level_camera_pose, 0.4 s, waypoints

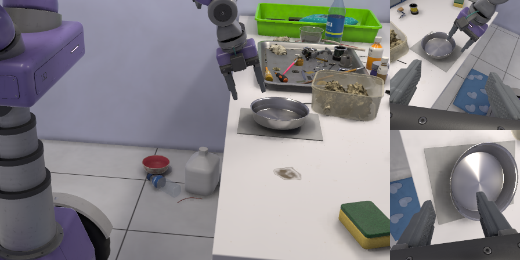R 147 459 1177, 35 93 10, 94 -34 -8, 61. L 68 287 1408, 31 52 -80, -94 5 -33, 94. Camera 551, 1 44 90, 100 -3 0
R537615544535593510594466492061 L517572602531552420406505467094

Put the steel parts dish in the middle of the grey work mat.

R534601543534594510594466492094
